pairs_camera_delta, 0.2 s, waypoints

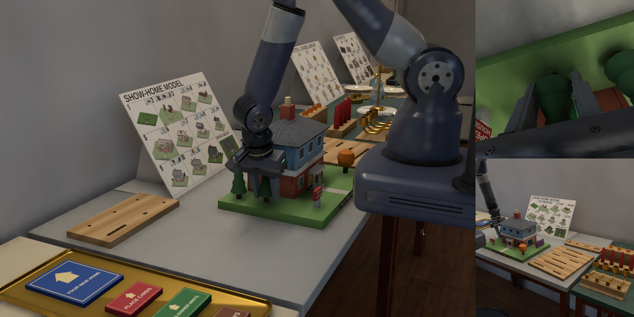R 69 84 1253, 16 81 56, -88 -14 46, 38. Base. Camera 509, -1 -95 -30

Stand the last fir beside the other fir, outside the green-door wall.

position x=+1 y=+5 z=+2 grip=-10 | base forward=+0 left=+1 turn_left=+0.0
